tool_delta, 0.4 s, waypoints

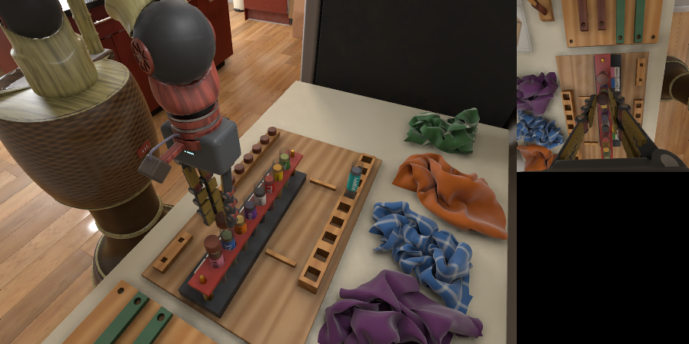R -78 400 311, 5 100 -3, -87 5 50, 24. Camera 595, -3 70 71, 100 4 0

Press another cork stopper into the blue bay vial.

R500499501501500500491
